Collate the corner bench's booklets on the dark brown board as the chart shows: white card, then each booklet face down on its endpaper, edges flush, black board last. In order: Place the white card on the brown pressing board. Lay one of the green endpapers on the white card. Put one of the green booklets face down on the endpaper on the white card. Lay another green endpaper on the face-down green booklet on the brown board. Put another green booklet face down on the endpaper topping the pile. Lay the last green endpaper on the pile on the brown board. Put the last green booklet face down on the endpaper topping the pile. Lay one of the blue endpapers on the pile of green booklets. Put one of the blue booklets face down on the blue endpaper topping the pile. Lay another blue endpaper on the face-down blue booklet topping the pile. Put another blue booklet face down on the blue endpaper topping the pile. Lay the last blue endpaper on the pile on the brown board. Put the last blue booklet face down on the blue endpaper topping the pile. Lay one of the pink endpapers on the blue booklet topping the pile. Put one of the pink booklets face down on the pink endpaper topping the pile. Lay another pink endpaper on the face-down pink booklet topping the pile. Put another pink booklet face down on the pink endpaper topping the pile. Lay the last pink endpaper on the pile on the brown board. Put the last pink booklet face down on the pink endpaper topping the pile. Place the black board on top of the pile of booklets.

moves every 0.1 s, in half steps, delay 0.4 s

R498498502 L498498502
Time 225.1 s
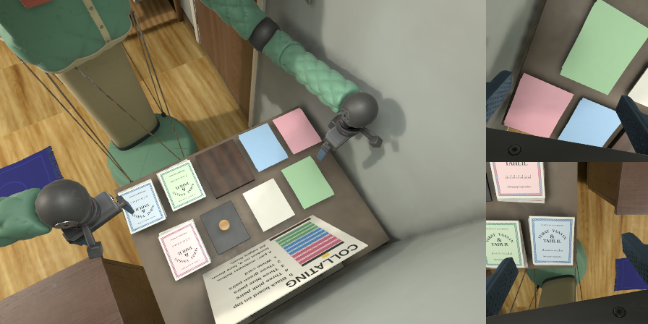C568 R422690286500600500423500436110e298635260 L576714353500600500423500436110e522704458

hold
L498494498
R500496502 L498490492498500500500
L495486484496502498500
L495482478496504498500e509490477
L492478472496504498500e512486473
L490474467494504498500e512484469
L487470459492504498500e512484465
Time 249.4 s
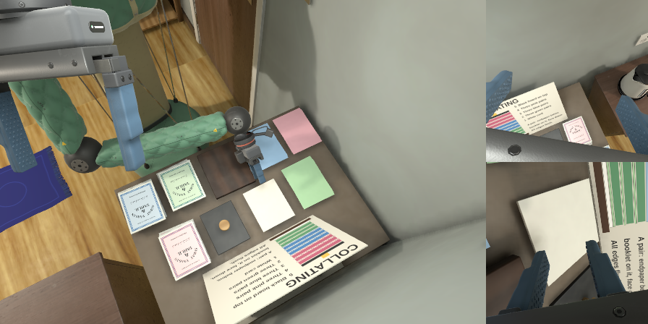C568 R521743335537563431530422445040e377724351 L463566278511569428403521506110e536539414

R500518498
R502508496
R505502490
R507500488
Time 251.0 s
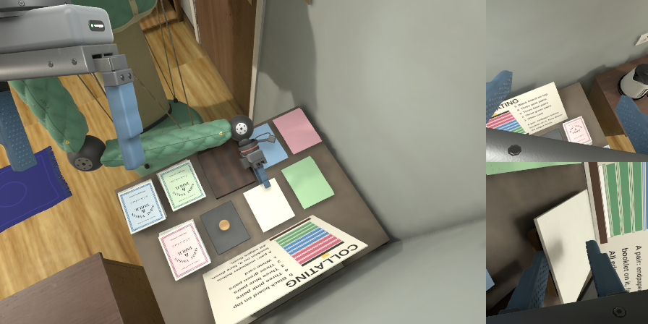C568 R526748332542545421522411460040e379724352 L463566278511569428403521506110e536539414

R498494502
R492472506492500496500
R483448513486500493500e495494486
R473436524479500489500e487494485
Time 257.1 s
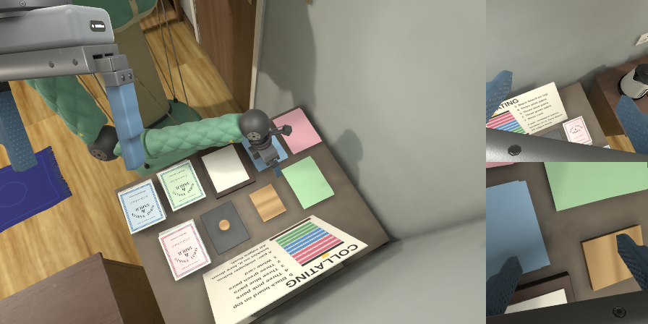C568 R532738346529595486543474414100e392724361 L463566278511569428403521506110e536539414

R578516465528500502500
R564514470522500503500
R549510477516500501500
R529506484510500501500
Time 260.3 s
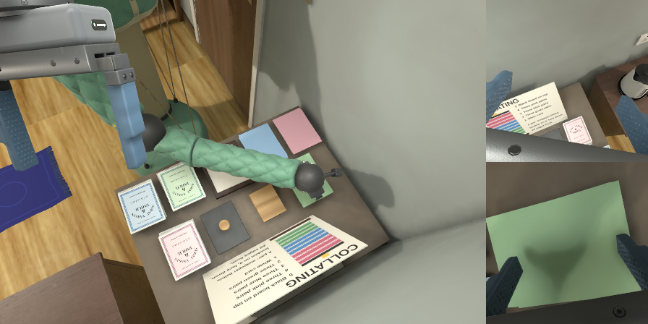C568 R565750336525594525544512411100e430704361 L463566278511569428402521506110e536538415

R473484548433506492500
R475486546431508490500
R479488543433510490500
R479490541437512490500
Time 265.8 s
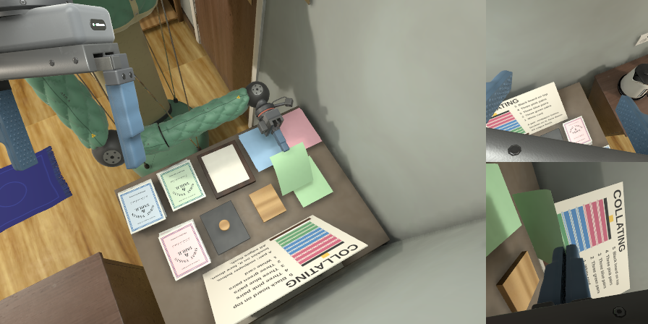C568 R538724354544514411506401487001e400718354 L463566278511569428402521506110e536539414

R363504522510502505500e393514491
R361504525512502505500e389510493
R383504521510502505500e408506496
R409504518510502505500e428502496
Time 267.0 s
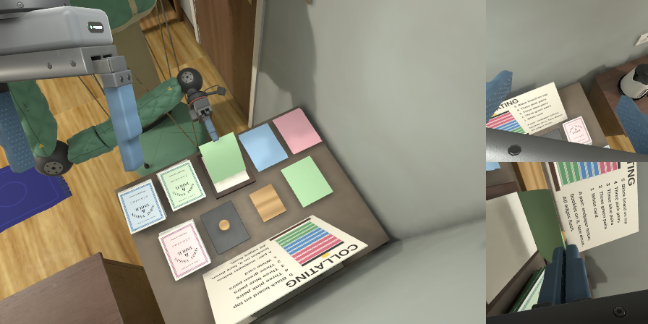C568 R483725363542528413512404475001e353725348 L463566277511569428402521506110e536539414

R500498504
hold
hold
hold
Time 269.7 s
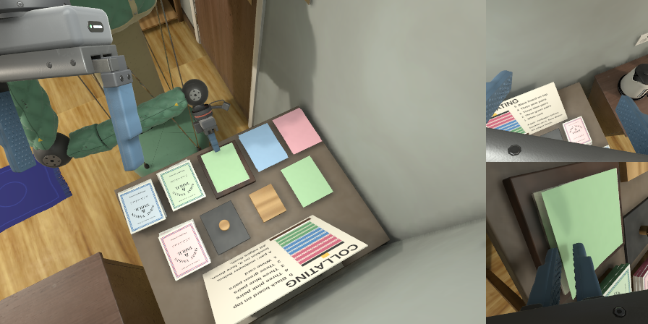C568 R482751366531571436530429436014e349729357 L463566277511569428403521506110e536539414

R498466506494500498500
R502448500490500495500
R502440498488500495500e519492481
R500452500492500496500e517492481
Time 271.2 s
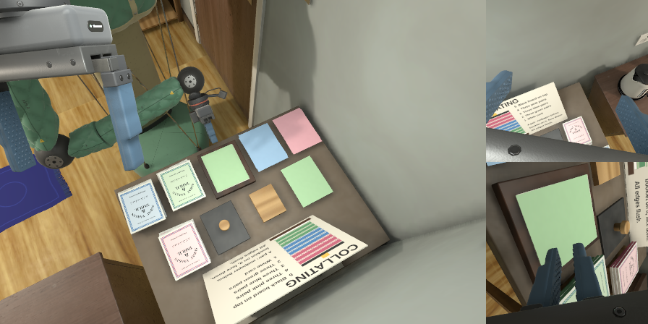C568 R481739369533565431528424442014e350728356 L463566278511569428403521506110e536539414

R481494485512532465500
R473492480519544451500
R468492476523550443500
R466492474524556434500e444518568
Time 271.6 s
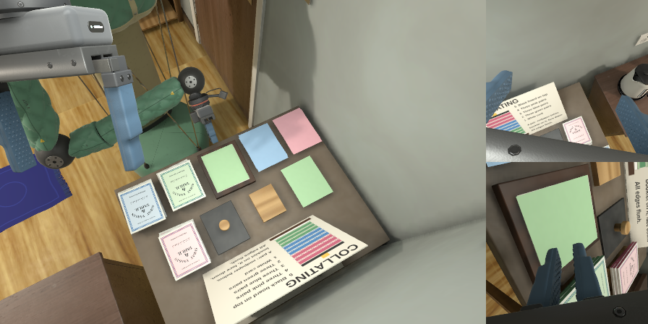C568 R481739369533565431527424441014e351728356 L463566277511569428403521506110e536539414

R466492470526558430500e444516572
R466492470528560428500e449516579
R464494470528560428500e453514585
R464494470528558428500e457512589
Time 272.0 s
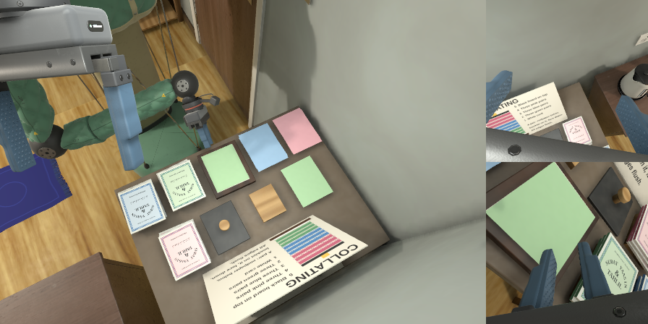C568 R475738363534562430470436429024e338733370 L463566278511569428403521506110e536539414

R466496472528556430500e463508588
R466496474528556430500e472506592
R464498472528558428500e476504598
R464500470529558424500e480502605
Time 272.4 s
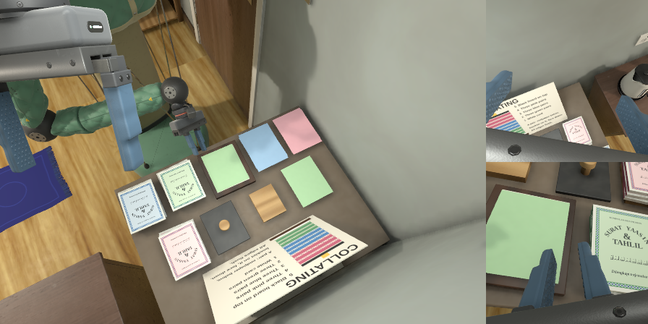C568 R468737357535560428423474441024e329736383 L463566277511569428403521506110e536539414

R462500468531560420500e489500611
R462498468533560420500e499496614
R464500470531556422500e509494612
R466500472530552426500e519490607
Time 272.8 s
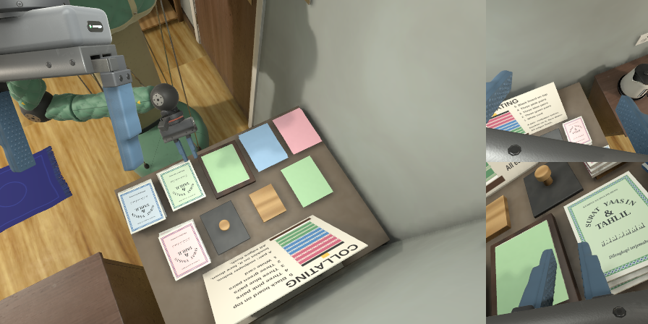C568 R461737350535558427407529478024e321737403 L463566278511569428403521506110e536539414

R470500476524546436500e526490593
R477498479521538447500e528492572
R483500485516528461500e525494553
R490498493507514480500
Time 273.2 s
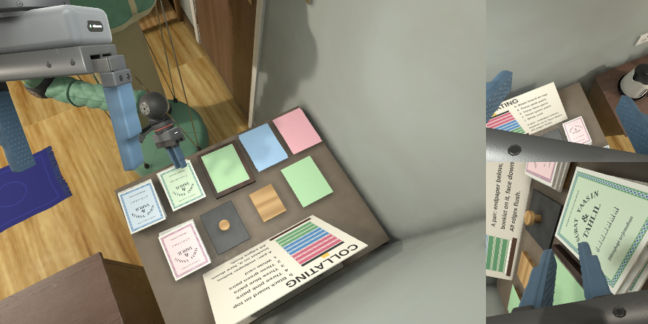C568 R454738343537555425438575525024e319736428 L463566278511569428403521506110e536539414

R496496498502506492500
hold
hold
R506516498498500500500
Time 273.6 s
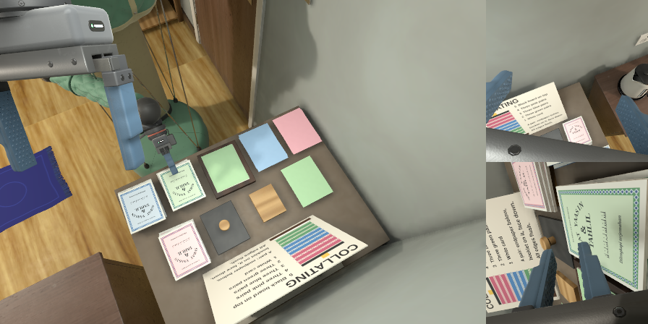C568 R449738339537553424476585548024e322733446 L463566278511569428402521506110e536539414

R510532493496500498500
R512540493494500498500e509506491
R510536493
R506526496
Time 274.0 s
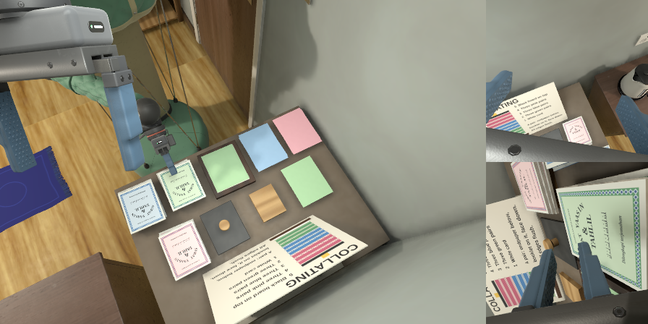C568 R449739338537553424477585548024e323733447 L463566278511569428403521506110e536539414

R500514502
R493504514
R488500527
R486500533e487490519
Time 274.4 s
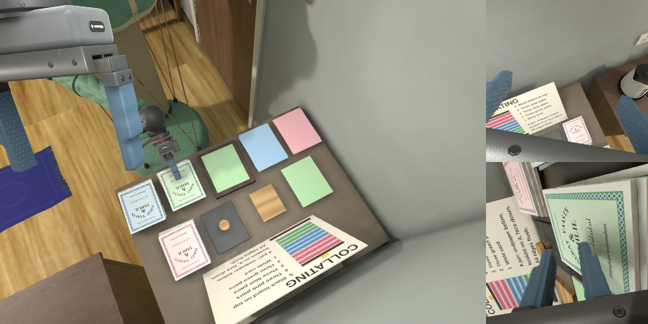C568 R452747337538551422478586545024e324734446 L463566278511569428402521506110e536539414

R486500531500500500500e487492515
R489494521
R493486512
R489474525
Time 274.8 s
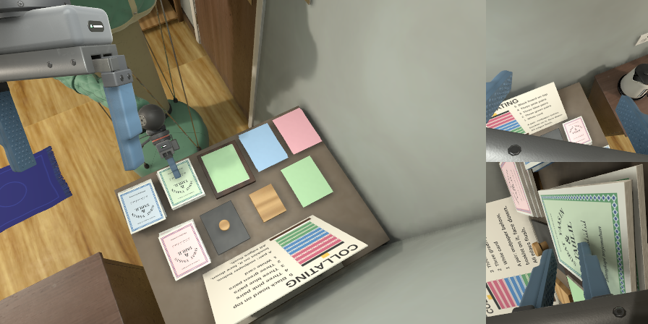C568 R450747340538550422478586545024e323732449 L463566278511569428403521506110e536539414

R479466545e477486523
R472466560e459482519
R472470560e459480521
R480482539
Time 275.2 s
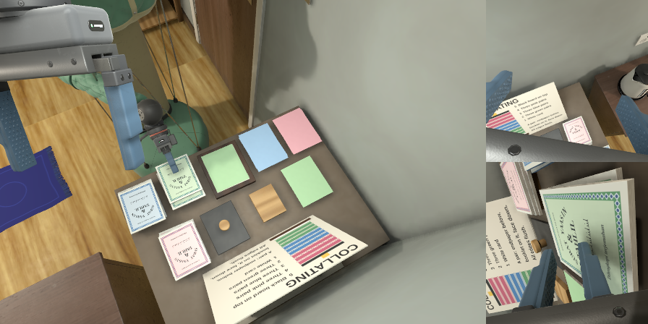C568 R448746344538550422478586545024e320731453 L463566278511569428402521506110e536539414

R493492514
hold
hold
hold
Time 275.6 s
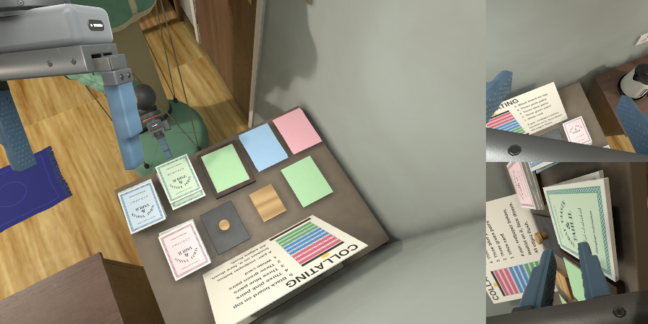C568 R443740355538550422478586545024e313726458 L463565278511569428403521506110e536539414

hold
hold
hold
hold
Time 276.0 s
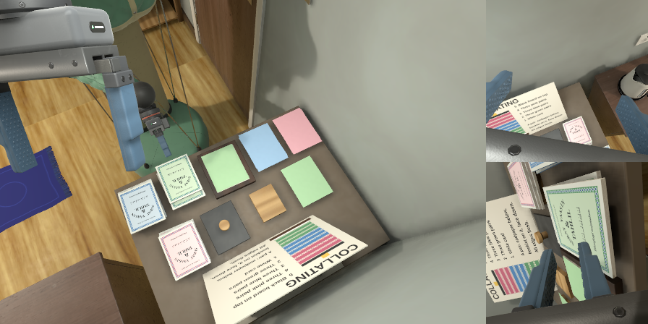C568 R442740355538550422478586545024e312725460 L463566277511569428402521506110e536539414

hold
hold
R496512504498500498500
R495528508496498498500e490498499
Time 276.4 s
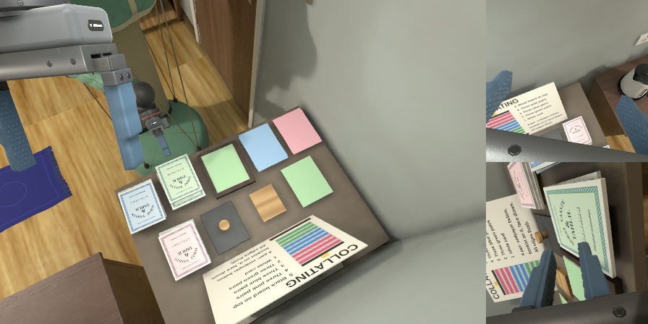C568 R442739355538550422478586545024e312725460 L463565278511569428403521506110e536539414

R495540510494498498500e479502481
R496544508e483504477
R496542504498500498500e495504486
R498536500e504504494
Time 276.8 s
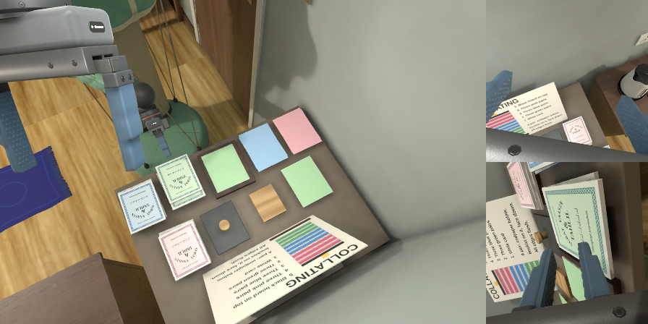C568 R442741356538549422478587545024e311725460 L463566277511569428402521506110e536539414

R502522498e507506492
R506510494
R507502488
R509498481
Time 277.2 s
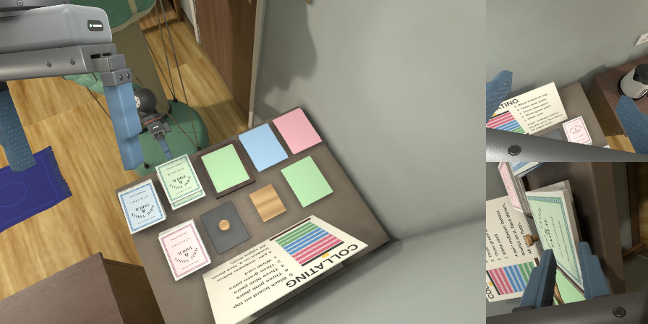C568 R441752357539547421479588542024e308725459 L463566278511569428403521506110e536539414

hold
R502498498
hold
R500498502
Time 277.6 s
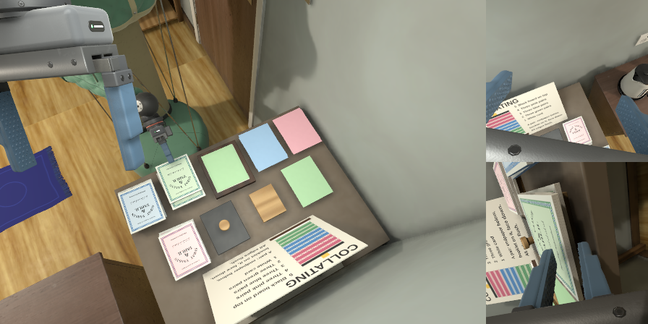C568 R443753354539547421479588542024e309726456 L463566278511569428403521506110e536539414

hold
hold
hold
hold
hold
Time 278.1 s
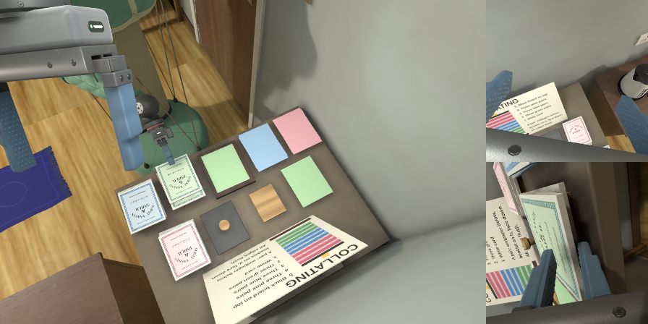C568 R443753353539547421479588542024e310726456 L463566278511569428403521506110e536539414

R500482500492500496500
R502466500481500491500e502498508
R502460500479500489500
R500466500483500491476
R500478500490500495500
R500490500
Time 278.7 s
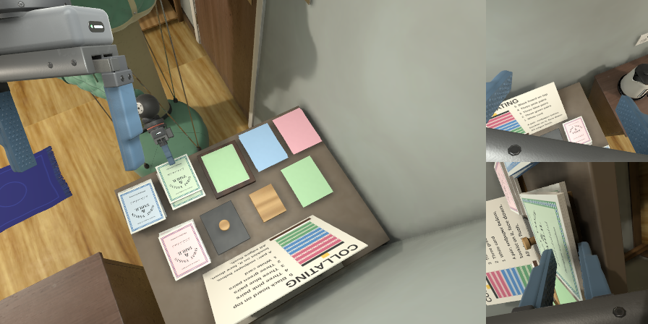C568 R443752353540545420480589540024e310726457 L463566277511569428403521506110e536539414

hold
hold
hold
R500496502500500502500
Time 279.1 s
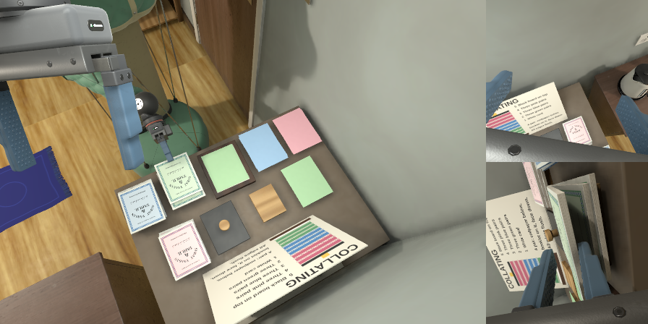C568 R444746352542533415485594530016e309725460 L463566278511569428403521506110e536539414

R502474502496498506500
R506448502493496512500e503510476
R512426501487492523500e502514460
R516418501480488529500e505518452
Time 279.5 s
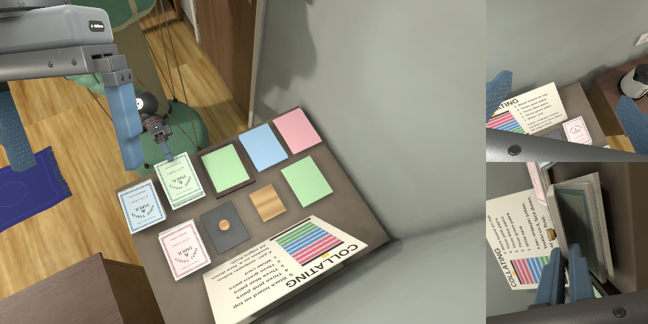C568 R444745352542532415486595529006e309725460 L463566278511569428403521506110e536539414

R522432505474484540500e509522445
R529452508469482550500e512524437
R537462512464478566500e519526425
R545468515459474579500e525528414
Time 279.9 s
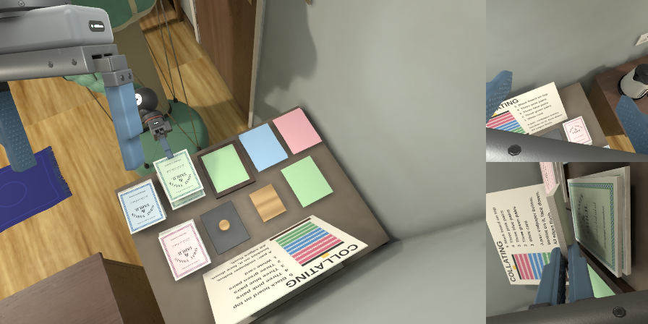C568 R446734352542531415474594521005e309727454 L463566278511569428403521506110e536539414

R549474517455472587500e533530410
R551478519453470589500e539528411
R549482519454470593500e541524413
R547488517455472591500e543520419
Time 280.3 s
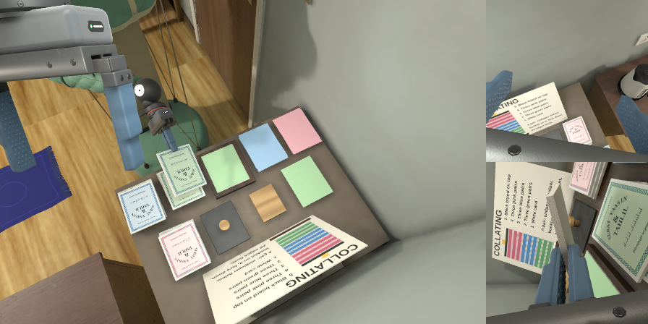C568 R452725354542528414436577494005e312732440 L463566278511569428403521506110e536539414

R545498515455474587500e541516423
R541510516457474585500e540514427
R541522516455474589500e538510428
R543532515454474591500e540508427
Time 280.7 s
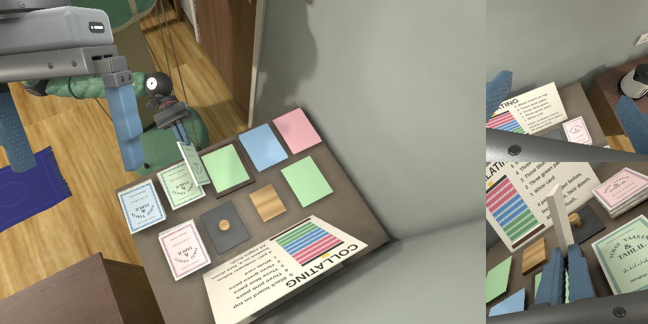C568 R462721358542526413409517461005e319736423 L463566277511569428403521506110e536539414

R541538514455474589500e540506433
R539542514457476587500e540504439
R537542514461478581500e539502448
R533540512464480572500e537500454
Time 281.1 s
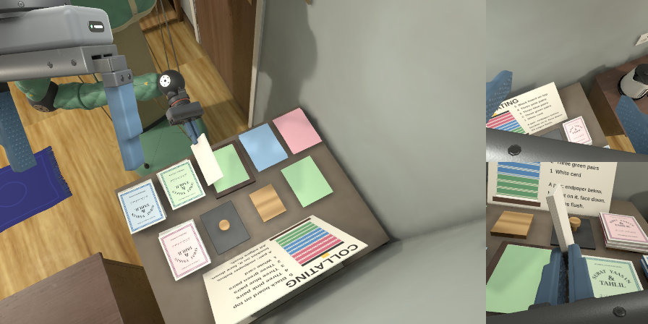C568 R471724360542525413430448452005e326738409 L463566278511569428403521506110e536539414

R525532511471484558500e530500464
R516522507479488541500e524500472
R510510505489494523500
hold
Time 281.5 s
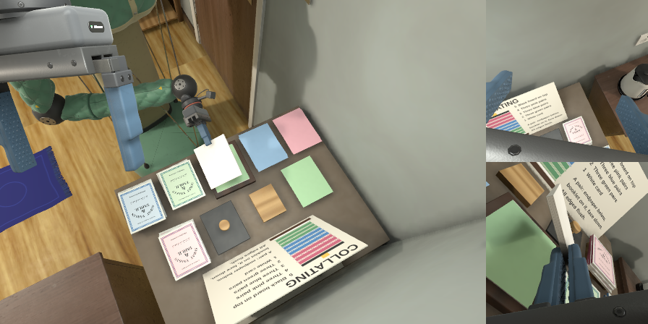C568 R479732363542523412476409465005e331739401 L463566277511569428403521506110e536539414

hold
hold
hold
R498512502494500498500
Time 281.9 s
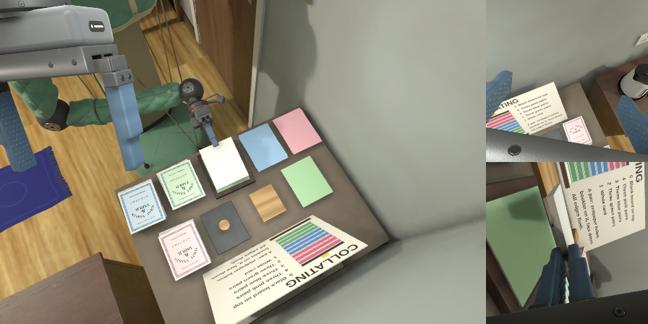C568 R483738364542522412509403480005e335739395 L463566278511569428403521506110e536539414

R498528504490500495500
R498538504488498495500
R498538504490498495500
R498534502
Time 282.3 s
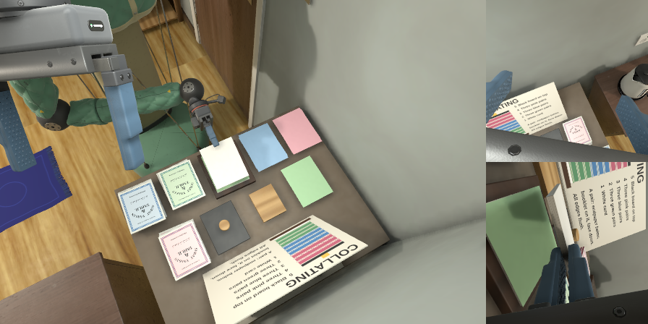C568 R483739364542522412510402481005e335739396 L463566278511569428403521506110e536539414

R498524502
R500512502
R500502502
hold
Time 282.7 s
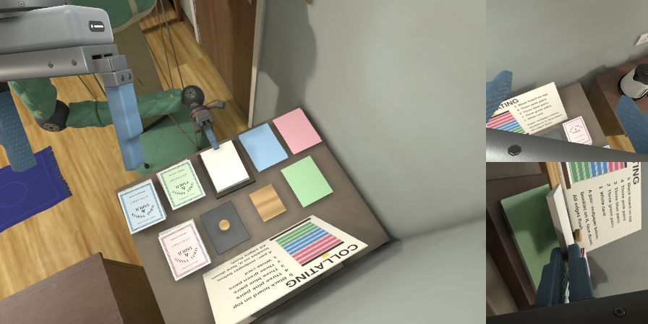C568 R483747364543514411506401487005e334738395 L463566278511569428403521506110e536539414

hold
R498498502500500500514
R498498502500500500509
hold
hold
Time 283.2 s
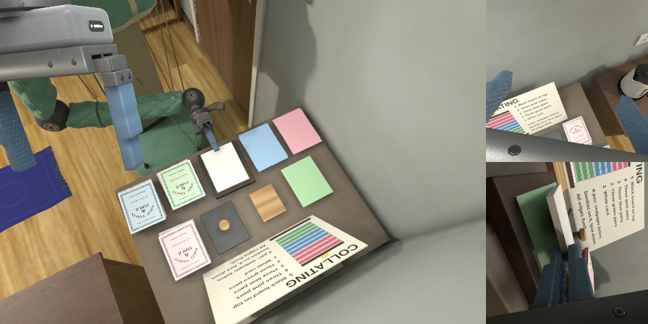C568 R483749364543514411506401487005e334738395 L463566278511569428403521506110e536539414

hold
hold
R500498502508500504500
R500500502523500513500e509502509
R498502504537500518500
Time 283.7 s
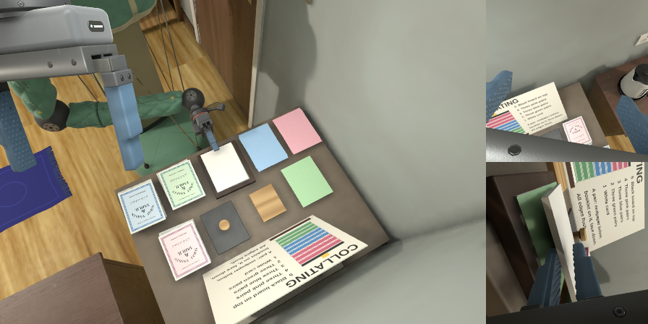C568 R483749364543514411506401487014e334738395 L463566278511569428403521506110e536539414

R496504506545502521500
R495502514541500520500
R491496523529500512500
R489484523519500509500e511502509
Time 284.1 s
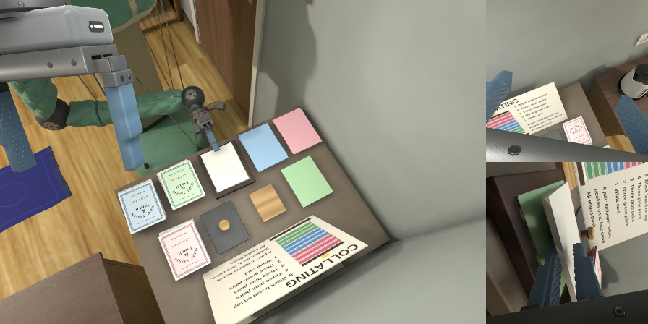C568 R483749364542526413512404477014e334739396 L463566278511569428403521506110e536539414

R493462516517500509500
R498444506517500509500
R498438502516500507500
R498452500512500505500
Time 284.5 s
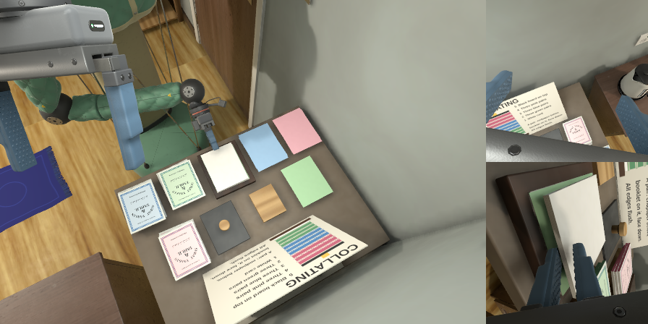C568 R481750367537552423523415453014e336739402 L463566278511569428402521506110e536539414

R500472502
hold
hold
hold
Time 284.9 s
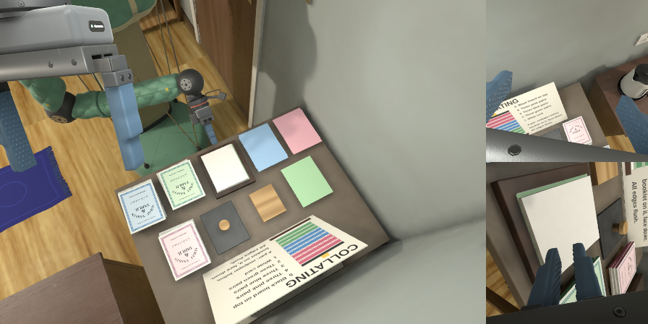C568 R481739368534563430527422443014e340740404 L463566278511569428402521506110e536539414

R529498488510498501540
R563496474522494505540
R590494462530492506540
R602496458535492508540
R613494453538492506540
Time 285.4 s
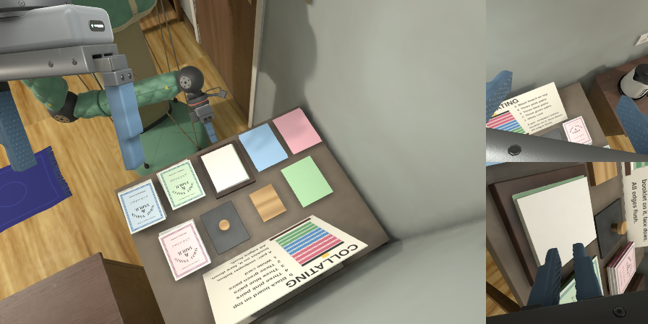C568 R481738368533565431528424442014e344740405 L463566278511569428403521506110e536539414

R615492453542492505535
R605492455540492506500
R602492458536492504500e625462442
R598498460534494504500e609456421
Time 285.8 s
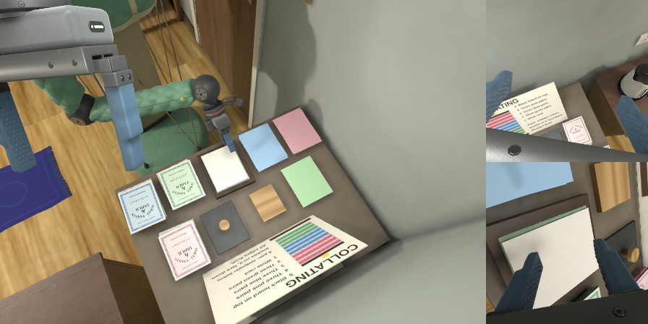C568 R501738360533580450535440428075e370739400 L463566277511569428402521506110e536539414

R594502458534496504500e606450427
R596506458536496504500e603440420
R596512458536498504500e600434426
R595516456536498504500e607430443
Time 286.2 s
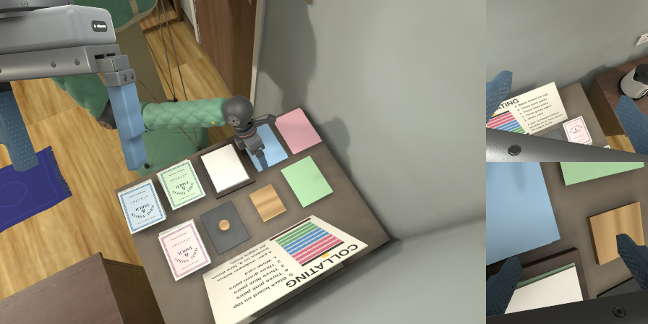C568 R522737352531591473541461418100e390734394 L463566278511569428402521506110e536539414

R594520458534498502500
R586520463530500502500
R574518467526500502500e587418451
R559514474522500501500e569422442
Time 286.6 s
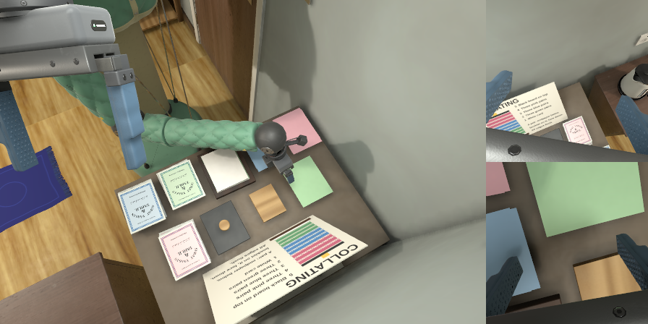C568 R545740342527596501545488411100e416720377 L463566278511569428402521506110e536539414

R543510477516502501500e555430449
R519506487508502500500
hold
R496498498
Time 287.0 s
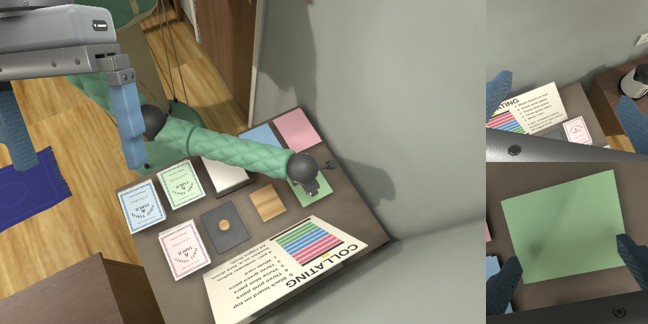C568 R561744335525595520546507411100e430708372 L463566278511569428402521506110e536539415

hold
R498498500500500500500
R496510500
R496522498500498500500
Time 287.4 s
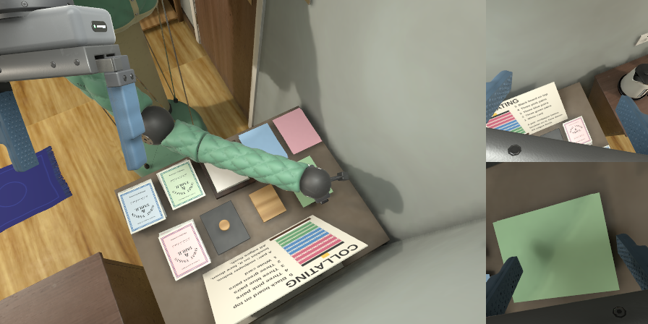C568 R567746332525593527545514412100e436701366 L463566278511569428402521506110e536538415

R496532498
R498532498
R496532502
R494526504
